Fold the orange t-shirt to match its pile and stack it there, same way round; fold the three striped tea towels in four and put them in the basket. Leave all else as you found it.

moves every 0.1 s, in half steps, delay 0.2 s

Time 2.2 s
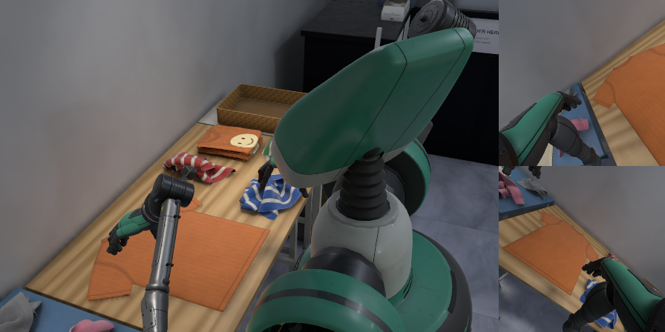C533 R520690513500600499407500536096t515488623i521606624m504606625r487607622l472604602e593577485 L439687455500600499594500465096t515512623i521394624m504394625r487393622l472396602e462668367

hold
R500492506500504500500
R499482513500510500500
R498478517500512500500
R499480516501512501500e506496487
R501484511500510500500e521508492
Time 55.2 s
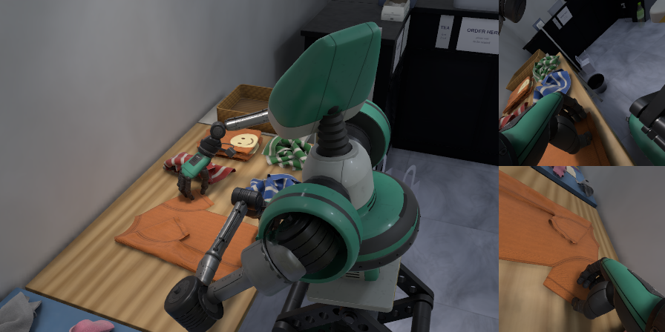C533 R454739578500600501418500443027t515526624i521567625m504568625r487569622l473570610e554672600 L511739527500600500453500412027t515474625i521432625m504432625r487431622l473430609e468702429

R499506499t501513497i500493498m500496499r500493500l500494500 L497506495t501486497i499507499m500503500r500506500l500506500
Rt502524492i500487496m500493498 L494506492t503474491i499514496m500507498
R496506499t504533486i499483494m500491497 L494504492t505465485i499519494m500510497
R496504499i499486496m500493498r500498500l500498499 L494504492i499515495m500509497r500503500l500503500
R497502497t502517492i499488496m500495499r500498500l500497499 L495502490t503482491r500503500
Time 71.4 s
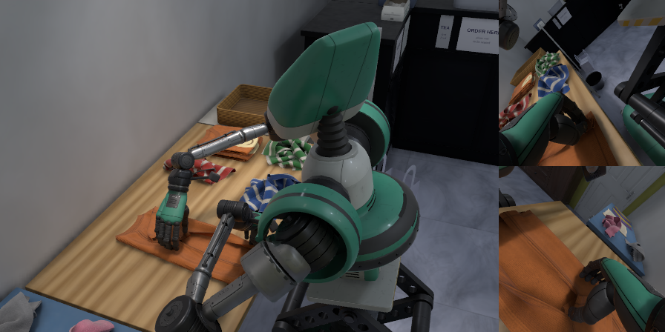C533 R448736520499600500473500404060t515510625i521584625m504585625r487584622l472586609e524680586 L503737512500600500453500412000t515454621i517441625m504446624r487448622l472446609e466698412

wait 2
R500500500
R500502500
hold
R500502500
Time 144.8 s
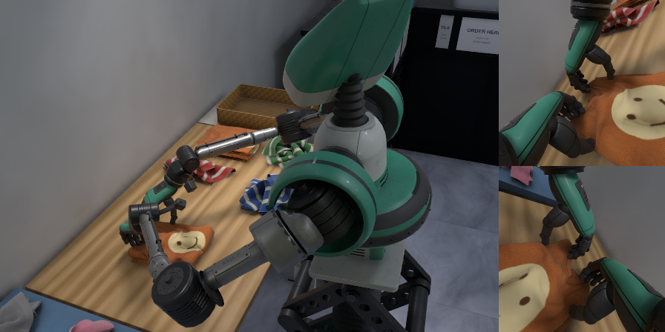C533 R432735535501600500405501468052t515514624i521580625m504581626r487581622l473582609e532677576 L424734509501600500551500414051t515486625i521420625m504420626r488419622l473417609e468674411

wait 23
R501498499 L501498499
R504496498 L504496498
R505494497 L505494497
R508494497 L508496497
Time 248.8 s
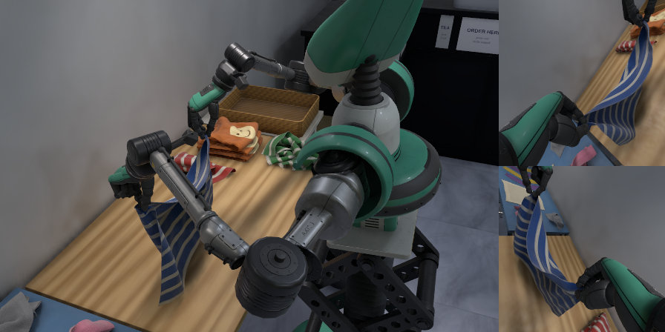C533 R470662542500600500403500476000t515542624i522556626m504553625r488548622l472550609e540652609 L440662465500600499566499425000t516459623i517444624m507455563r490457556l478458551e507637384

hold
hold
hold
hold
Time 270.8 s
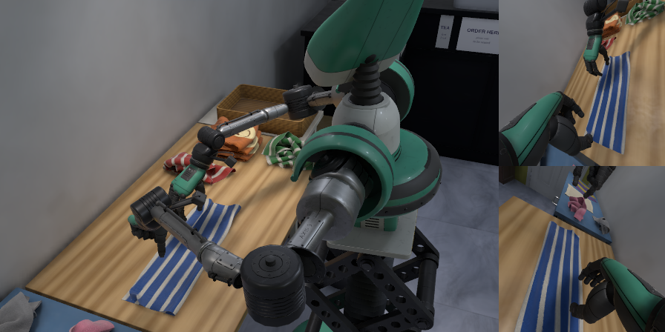C533 R456721527500600500435500424046t515517624i521577626m504577626r488578622l473580610e537670598 L447693468500600500541500409021t515479624i515428626m506456574r490460566l478461560e509639383

R492520464500466500500 L534480495500484500500
R494520465500466500500 L532478497500484500500
R495526466500470500500 L534478498500484500500
R496534472500476500500 L535480497500484500500e531484490
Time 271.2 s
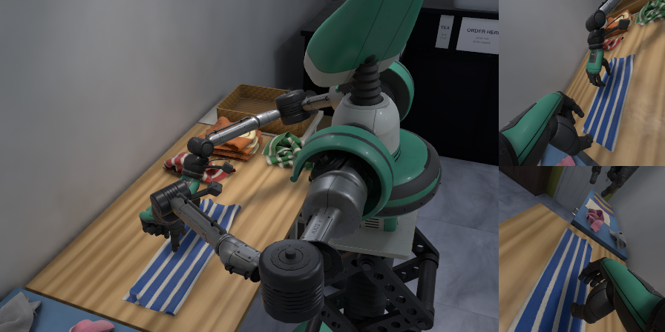C533 R454725520500600500454500411046t515517624i521577626m504577626r488578622l473580610e531671591 L453689467500600500551500414021t515479624i515428626m506456574r490460566l478461560e516633380

R496544483500486500500 L534484498500484500500
R500548492 L530486503501486499500
R500542497 L524490503500490497500
R500530500 L516492501499494499500
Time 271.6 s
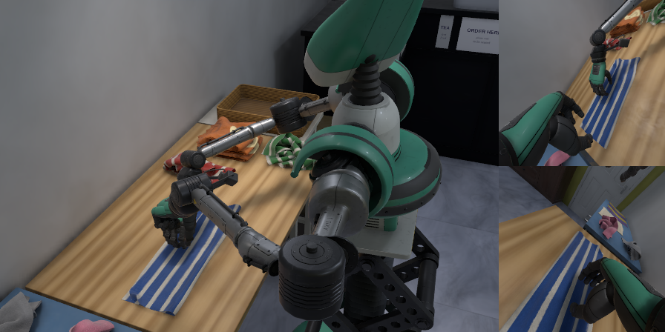C533 R454734515500600500464500407046t515517624i521577626m504577626r488578622l473580610e529674584 L460685467500600501561501420021t515479624i515428626m506456574r490460566l478461560e522630378

R500516500 L508496500
hold
hold
hold
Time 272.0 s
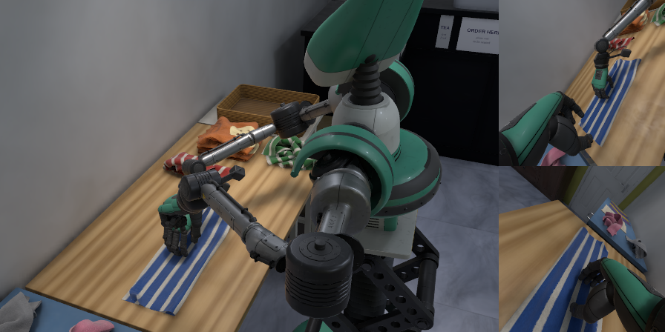C533 R454738515500600500464500407046t515517624i521577626m504577626r488578622l473580610e529676583 L463684467500600500563500422021t515479624i515428626m506456574r490460566l478461560e524629378

R500500500
hold
R500502500
R500504500
R500506500
R501508501
Rm500501500
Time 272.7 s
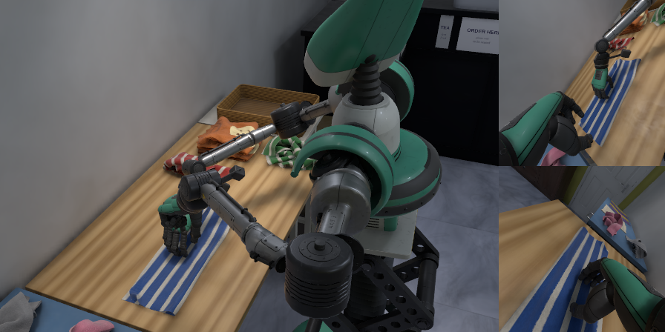C533 R454738515500600500464500407045t515516624i521577626m504577625r488578622l473580610e529676583 L463684467500600500563500422021t515479624i515428626m506456574r490460566l478461560e524629378

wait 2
Rt501502500i500498500m500499500r500498500l500499500
Rt501509499i500495499m500498499r500494500l500494500
Rt502519497i500490499m500495499r500494500l500493500
Rt502526494i500487498m500493499r500495500
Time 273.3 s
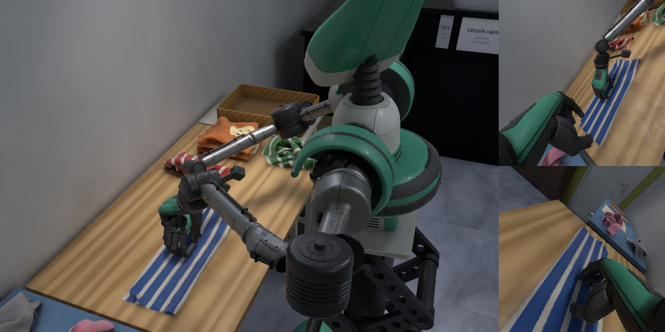C533 R454739515500600500464500407045t515516624i521577625m504577625r488577622l473580610e529676583 L463684467500600500563500422021t515479624i515428626m506456574r490460566l478461560e524629378

Rt502525493i499486497m500492499r500496500l500496500
R501506501t501515496i499489498m500493499r500495500l500495500
R501506501t500501501i500495500m500496500r500494500l500493500
Rt499493504i500500501m500498501r500494500l500494500
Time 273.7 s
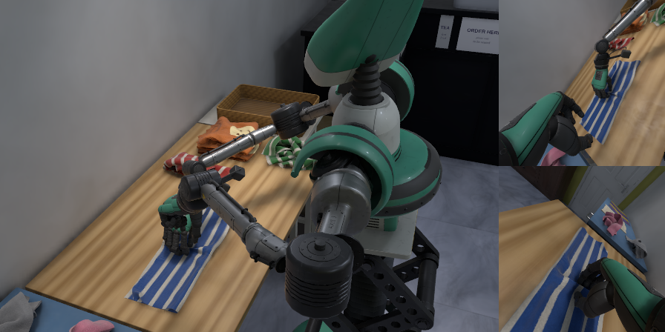C533 R454739515500600500464500407008t517543618i521563623m504568623r488570622l472573610e529676583 L463685467500600500563500422021t515479624i515428626m506456574r490460566l478461560e524629378

R501506501t499491504r500495500l500495500
Rt499492503i500502501m500499501r500495500l500496500
Rt499494502l500496500
R500508503t499494501i501503501
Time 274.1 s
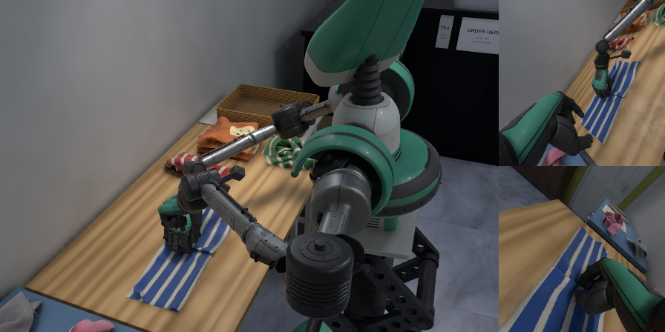C533 R454739515500600500464500407010t516538622i520560623m504565624r488563622l472565610e529676583 L463684467500600500563500422021t515479624i515428626m506456574r490460566l478461560e524629378

Rt500495501i501503501m500500501 L499500501
Rt499493501i500504501m500501501r500502500l500502500
Rt500491502i500507502m500504501r500507500l500507500
R503508503t499489502i500509502m500506501r500510500l500510500
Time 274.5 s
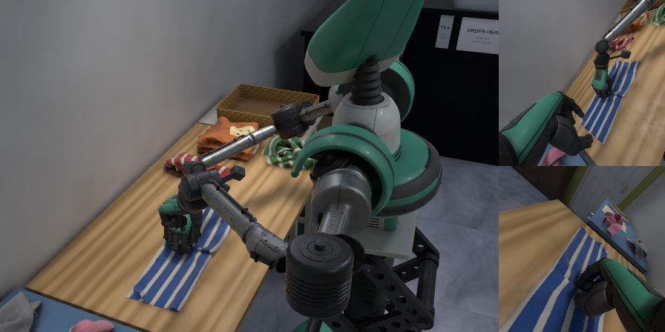C533 R453739515500600500464500407015t515533622i521562624m504565624r488562622l472563610e529676582 L463684467500600500563500422021t515479624i515428626m506456574r490460566l478461560e523629378

Rt500490502i500509501
R503508503t500490501i500509501m500505501l500505499
Rt500491501i501508501m500504501
R500508503t500492501
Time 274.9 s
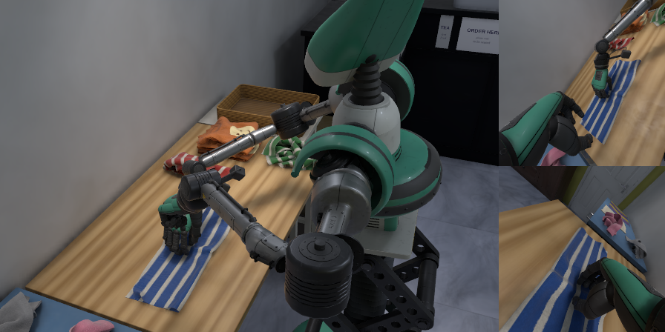C533 R454739515500600500464500407027t515527624i521568625m504570625r488571622l472572610e529676583 L463684467500600500563500422021t515479624i515428626m506456574r490460566l478461560e523629378

Rt500498501i500501501m500499501r500498500l500498500
R501506501t500508499i500497500m500498500r500495500l500495500
Rt501520495i500491498m500495499
Rt503530490i500485496m500492498r500496500l500496500
Rt503526490i499485496m500492498r500497500l501497500
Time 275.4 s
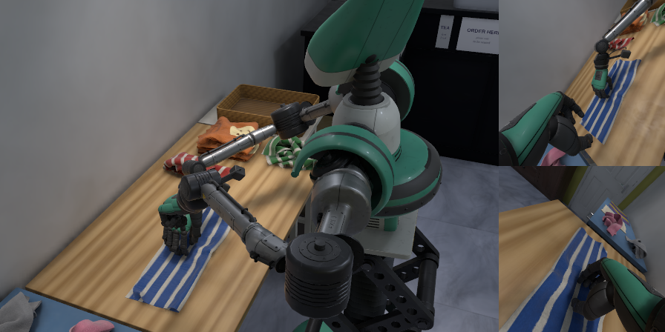C533 R454739515500600500464500407027t515527624i521568625m504569625r488568622l472570609e529676583 L463684467500600500563500422021t515479624i515428626m506456574r490460566l478461560e523629378

R501506501t502514494m500494498r500496500l501496500
Rt500506498i499493498m500496499r500495500l500496500
Rt500501500i500496499m500497500l500496500
R500508503t500497502i500498500m500498501r500497500
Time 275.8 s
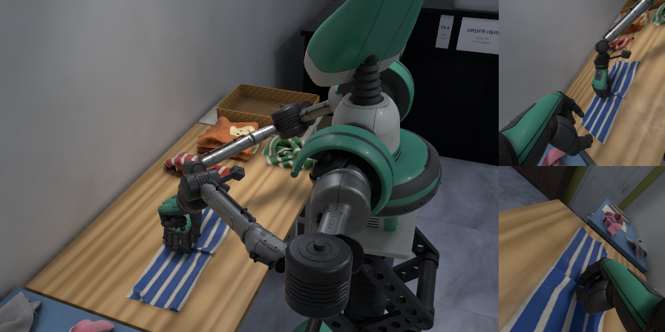C533 R454739515500600500464500407002t516545619i520560623m504563623r488563622l473564609e529676582 L463684467500600500563500422021t515479624i515428626m506456574r490460566l478461560e523629378

Rt500495503i500499501m500499501l500498500
Rt500495503i500500501m500500501r500498500
R502508504t500495502i500502501m500501501r500500499l500500501
Rt499492502m500500501r500502500l500502500
R502508504t499498501m500501501r500498500l500498500
Rt500503499i500499500m500499500r500498500
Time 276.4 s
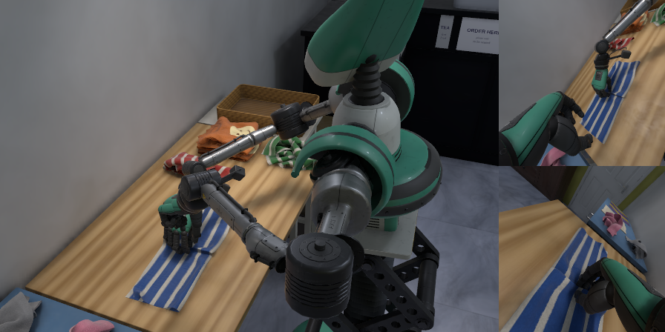C533 R453739515500600500464499407006t516539622i520559624m504562624r488559621l472562609e529676582 L463684467500600500563500422021t515479624i515428626m506456574r490460566l478461560e523629378

Rt501508498i500497500
Rt501510497i500496499m500498499
Rt502518492i500490496m500495498
R502506504t503525487i500486494m500493497r500499500
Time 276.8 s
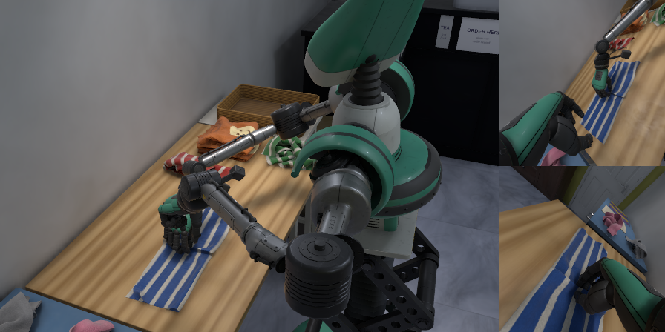C533 R453739515500600500464499407003t516541622i521559624m504561624r488558621l472560609e529676583 L463684467500600500563500422021t515479624i515428626m506456574r490460566l478461560e523629378

Rt503526486i499485494m501493497l500499500
R501508501
R501508501i499484494m501493498r500498500
hold
Rt504525487m500492498
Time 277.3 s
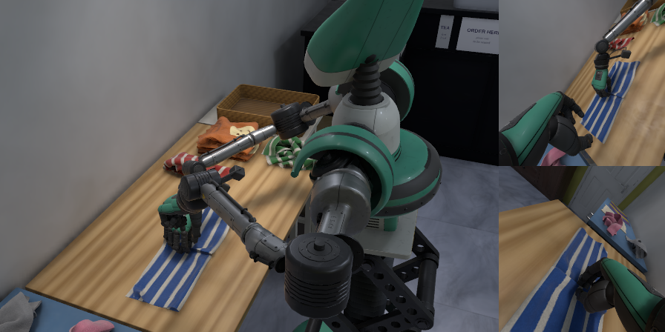C533 R454739515500600500464500407001t516544621i520559624m505560624r488558622l472559609e529676582 L463684467500600500563500422021t515479624i515428626m506456574r490460566l478461560e523629378

Rt503526486i499483493m500492497l500499500
Rr500498500
R503506503m500492497
hold
Ri501482493
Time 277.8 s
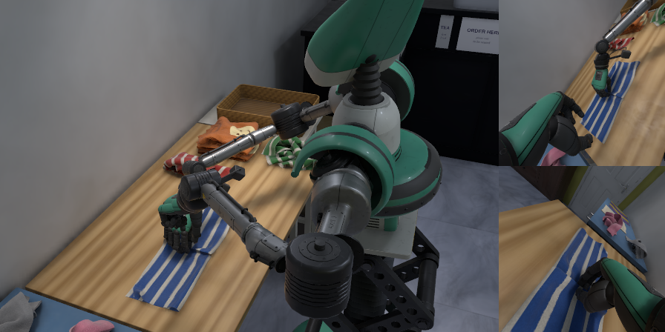C533 R454739515500600500464500407000t515544621i519559624m504559624r487556622l472558609e529676583 L463684467500600500563500422021t515479624i515428626m506456574r490460566l478461560e523629378

Rl500499500
R500508503
Rt504527486
hold
R501506501m500492497
R501496501
R501482501r500499499
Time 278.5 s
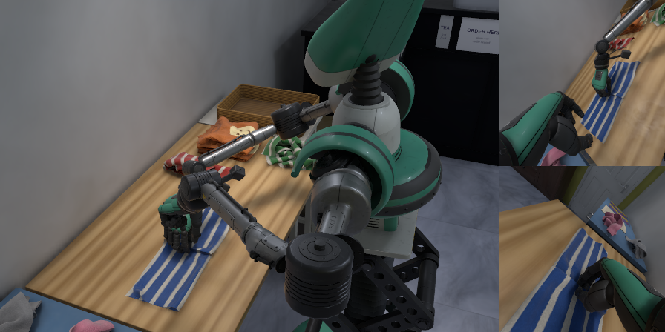C533 R453739515500600500464500407000t516544622i521559625m504559624r487556622l472557609e529676583 L463684467500600500563500422021t515479624i515428626m506456574r490460566l478461560e523629378

R501460501i499481492m501491496r500498499l501499500
R500444500
R500438500t504527485r500499500
R500438500t504527485
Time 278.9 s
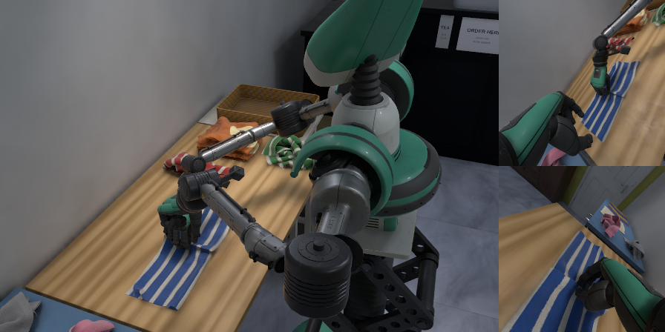C533 R454732515500600500464500407000t516544622i519560625m504559625r487555621l473556609e529674585 L462684467500600500563500422021t515479624i515428626m506456574r490460566l478461560e523629378

R500438500
R501440499
R500440500
R500440500e489470509
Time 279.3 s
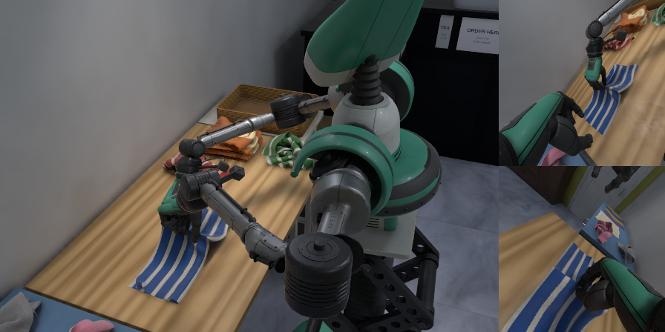C533 R454717515500600500464500407000t515544622i519560625m505559625r487555622l473556609e528669588 L462684467500600500563500422021t515479624i515428626m506456574r490460566l478461560e523629378

R500440500
R500440500
R500440500
R500440500
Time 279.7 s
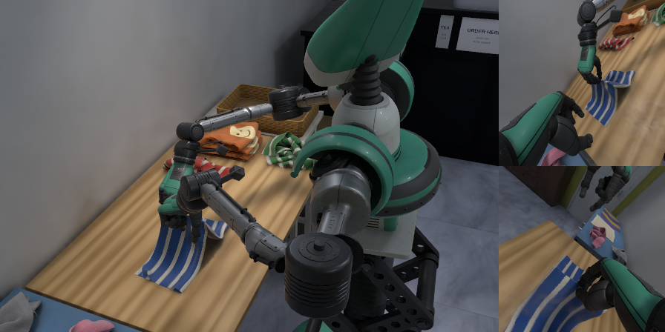C533 R454704515500600500464500407000t515544622i519560625m505559625r487555622l473556609e526663589 L462685467500600500563500422021t515479624i515428626m506456574r490460566l478461560e523629378

R500440500
R501440499
R500440500
R502442504
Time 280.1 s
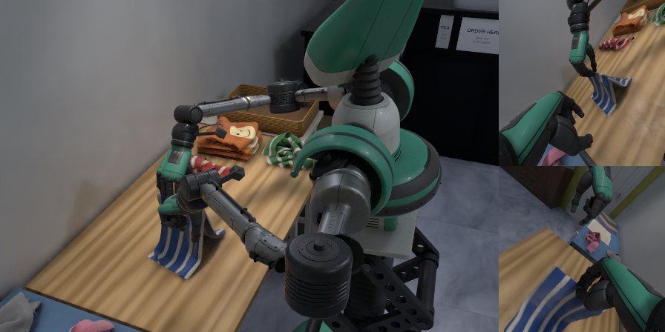C533 R454691515500600500464500407000t515544622i519560625m505559625r487554622l473556609e524658590 L462684467500600500563500422021t515479624i515428626m506456574r490460566l478461560e523629378

R506442511500510500500e501470514
R511446518500520500500e508470524
R513446522500524500500e513472528
R513448525500526500500
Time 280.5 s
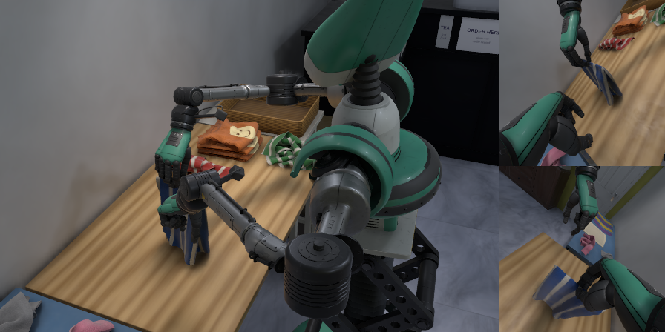C533 R455681517500600500457500410000t515544622i519560625m505559625r487555622l473556609e525653593 L462684467500600500563500422021t515479624i515428626m506456574r490460566l478461560e523629378

R513450528500526500500
R513454530500526500500
R514466532500526500500
R516474536500528500500
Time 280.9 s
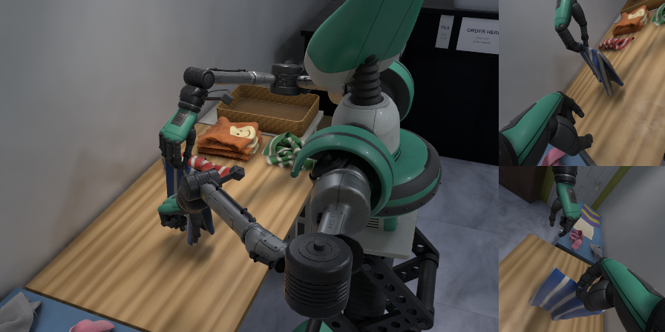C533 R457670523500600500441500419000t515544622i519560625m505559625r487555622l473556609e528648599 L462685467500600500563500422021t515479624i515428626m506456574r490460566l478461560e523629378

R516478539501528499500
R515478537501528499500
R513480533500524500500
R512484529500520500500
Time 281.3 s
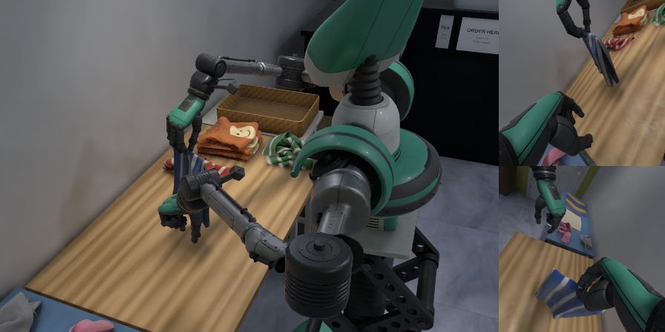C533 R461665531500600501425500434000t515544622i519560625m505559625r487555622l473556609e533645605 L462684467500600500563500422021t515479624i515428626m506456574r490460566l478461560e523629378

R510488522500516500500
R507490517501512499500
hold
hold
